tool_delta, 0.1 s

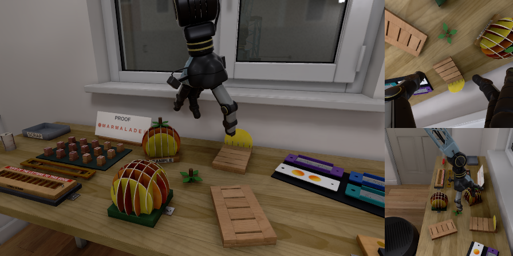R 52 175 554, 18 96 20, -58 -6 81, 114, tips 0 -70 176, 30 125 157, 0 67 178, -30 125 157. Camera 344, 0 34 94, 100 0 0

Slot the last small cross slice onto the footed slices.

R467508510495495482501t500499500i500500500m500500500r500500500
